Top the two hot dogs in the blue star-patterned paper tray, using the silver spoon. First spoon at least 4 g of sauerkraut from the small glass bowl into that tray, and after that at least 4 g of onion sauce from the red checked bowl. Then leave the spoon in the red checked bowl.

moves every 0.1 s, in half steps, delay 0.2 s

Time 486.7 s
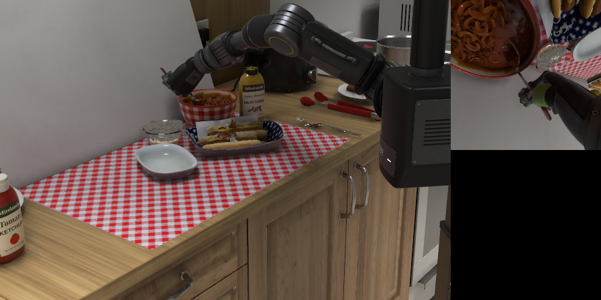C522 R460647744436507576462584461000t518549612i528555611m507548613r488548555l474545551e532594654

R502524486526490475500
R504516482528488474500
R504508479529486475500
R506504478528486478500e490514467
R507500479525486480500e491514466
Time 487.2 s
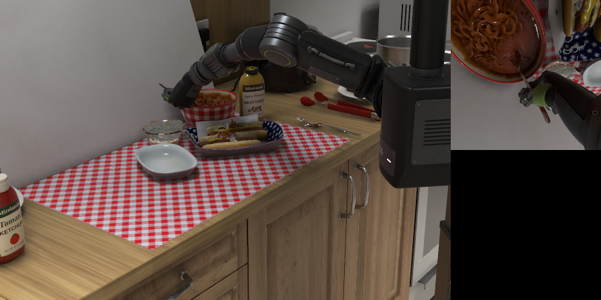C522 R459653741430505572484596479000t518549612i528555611m507548613r488548555l474545551e528598649

R505496481525486480500
R507496479525486480500
R507496477528486481500
R508496478528486481500
R508496478529486482500
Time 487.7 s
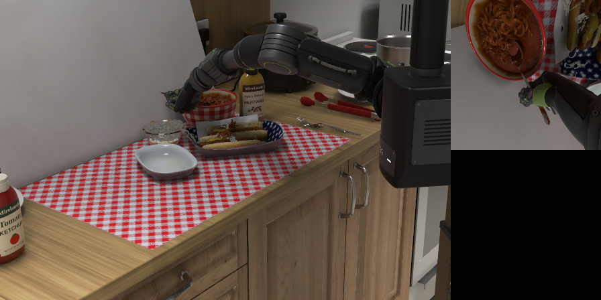C522 R460654735422502563503600501000t518549612i528555611m507548613r488548555l474545551e527601640

R510492480529486482500
R508486481529486482500
R509480483528486484500
R509478485525488486500e500522467
R507486492517494492500e500516480
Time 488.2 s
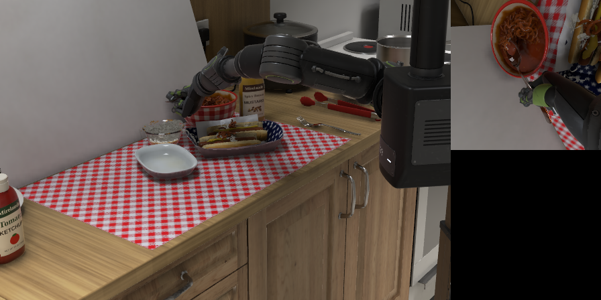C522 R461652730415500553517595527000t518549612i528555611m507548613r488548555l474545551e526604631

R502494496e499508493
hold
hold
hold
hold
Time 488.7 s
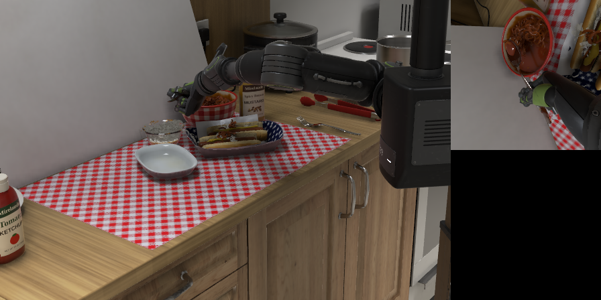C522 R462650729413500549521591537000t518549612i528555611m507548613r488548555l474545551e526607627

hold
hold
hold
hold
hold
